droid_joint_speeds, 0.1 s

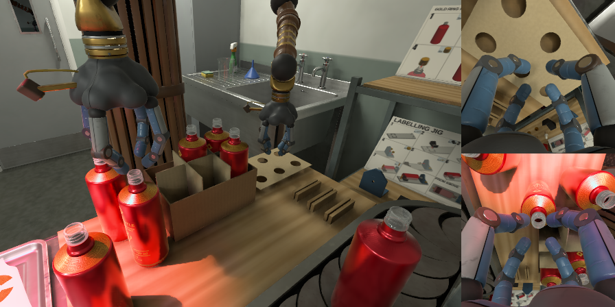R joints 45 76 -123 102 67 -62 -71, 588 -202 288, 0 0 -100, -75 67 0, 42, tips 0 -31 178, 31 0 179, 0 31 178, -31 -1 178. L joints 79 48 -129 96 38 -66 48, 457 305 107, 0 0 -100, -100 -6 0, 42, tips 0 30 179, 30 0 179, 0 -31 179, -31 0 179. Torso joints 689. Base. Camera 1022 -260 519, -73 48 -49, 54 84 1

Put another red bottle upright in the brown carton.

[-0.03, -0.13, -0.07, -0.15, -0.08, 0.07, -0.04, 0.78, 0.000, 0.000, 0.000, 0.000, 0.000, 0.000, 0.000, 0.000, 0.000, 0.000, 0.000, 0.000, 0.00, 0.00, 0.00, 0.00, 0.00, 0.00, 0.00, 0.79, 0.000, 0.000, 0.000, 0.000, 0.000, 0.000, 0.000, 0.000, 0.000, 0.000, 0.000, 0.000, -0.001, 0.000, 0.000, 0.00]
